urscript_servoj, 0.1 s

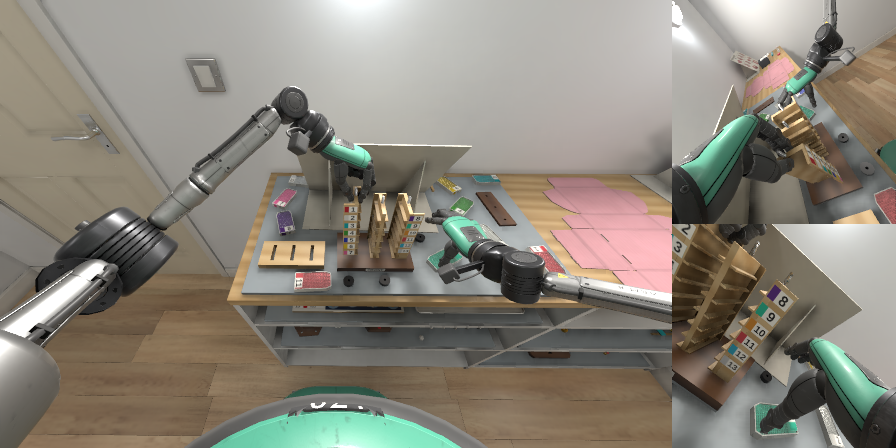R joints 74 83 -108 130 -12 -41 97, 450 -253 93, 42 5 -91, 90 12 42, 96, tips 15 -12 123, 21 106 124, 4 106 125, -13 107 122, -28 104 102. L joints 64 18 -51 81 87 -79 -36, 489 -45 209, -8 -11 -99, -6 99 -11, 3, tips 15 -37 125, 24 -55 126, 6 -56 125, -10 -43 56, -22 -42 51. Torso joints 334. Base. Head 0 45. Camera 101 0 539, 67 0 -74, 0 -100 0
servoj([1.2994, 1.4469, -1.8851, 2.2692, -0.2142, -0.7230, 1.6909]) # right
rq_move(0) # right
set_thumb([0.015, -0.012, 0.123]) # right
set_index([0.021, 0.106, 0.124]) # right
set_middle([0.004, 0.106, 0.125]) # right
set_ring([-0.013, 0.107, 0.122]) # right
set_little([-0.028, 0.104, 0.102]) # right
servoj([1.1145, 0.3225, -0.8855, 1.4173, 1.5112, -1.3850, -0.6251]) # left
rq_move(247) # left
set_thumb([0.015, -0.037, 0.125]) # left
set_index([0.024, -0.055, 0.126]) # left
set_middle([0.006, -0.056, 0.125]) # left
set_ring([-0.010, -0.043, 0.056]) # left
set_little([-0.022, -0.042, 0.051]) # left
set_torso([0.334])
set_base([0.000, 0.000, 0.0000])
set_head([0.0006, 0.7853])

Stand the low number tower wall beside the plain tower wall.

servoj([1.0839, 0.3620, -0.8982, 1.5283, 1.4615, -1.3473, -0.5929]) # left
rq_move(255) # left
set_thumb([0.016, -0.051, 0.120]) # left
set_index([0.022, -0.047, 0.123]) # left
set_middle([0.006, -0.049, 0.121]) # left
set_ring([-0.010, -0.043, 0.055]) # left
set_little([-0.021, -0.042, 0.051]) # left
set_base([0.000, 0.000, -0.0002])
